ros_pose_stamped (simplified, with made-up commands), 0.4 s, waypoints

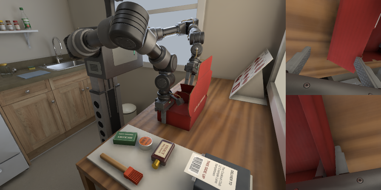R 461 -122 16, 0 0 -100, 0 -100 0, 9. L 464 200 106, 0 -42 -91, 0 -91 42, 91. Base. Camera 733 -659 431, -54 73 -42, 81 58 -5
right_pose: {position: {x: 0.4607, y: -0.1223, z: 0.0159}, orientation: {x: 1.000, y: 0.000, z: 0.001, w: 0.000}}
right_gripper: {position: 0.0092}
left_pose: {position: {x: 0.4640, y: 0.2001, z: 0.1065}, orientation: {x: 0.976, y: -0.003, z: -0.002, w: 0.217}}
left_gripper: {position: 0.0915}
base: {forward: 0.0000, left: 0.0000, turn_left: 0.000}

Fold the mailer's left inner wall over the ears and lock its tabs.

right_pose: {position: {x: 0.4608, y: -0.1218, z: 0.0152}, orientation: {x: 1.000, y: -0.007, z: 0.001, w: 0.001}}
right_gripper: {position: 0.0063}
left_pose: {position: {x: 0.4643, y: 0.1649, z: 0.1014}, orientation: {x: 0.976, y: -0.002, z: -0.002, w: 0.216}}
